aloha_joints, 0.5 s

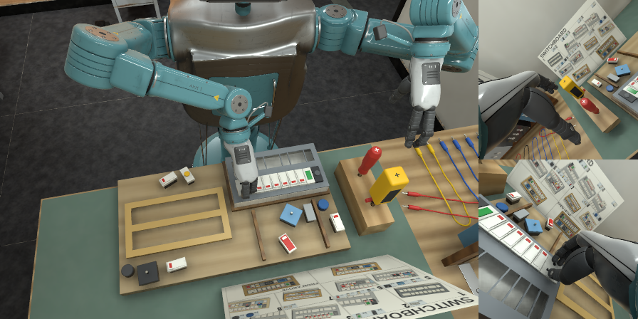R joints 139 14 -118 124 71 -64 110, 456 -22 89, 0 0 -100, 100 9 0, 15, tips 15 32 123, 21 61 125, 4 63 125. L joints 104 65 -40 123 87 -112 51, 431 309 279, 0 0 -100, -100 0 0, 96, tips 15 12 123, 21 -106 124, 4 -106 125. Torso joints 209. Camera 842 -78 854, -51 5 -86, 9 100 0
[1.811, 1.143, -0.698, 2.150, 1.517, -1.947, 0.888, 1.00, 0.015, 0.012, 0.123, 0.021, -0.106, 0.124, 0.004, -0.106, 0.125, 2.428, 0.246, -2.064, 2.170, 1.245, -1.122, 1.925, 0.16, 0.015, 0.032, 0.123, 0.021, 0.061, 0.125, 0.004, 0.063, 0.125, 0.209]

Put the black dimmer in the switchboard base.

[1.814, 1.143, -0.697, 2.149, 1.519, -1.949, 0.888, 1.00, 0.015, 0.012, 0.123, 0.021, -0.106, 0.124, 0.004, -0.106, 0.125, 2.484, 0.476, -2.145, 2.116, 1.294, -1.017, 1.614, 0.57, 0.015, 0.012, 0.125, 0.021, 0.082, 0.126, 0.004, 0.081, 0.126, 0.208]
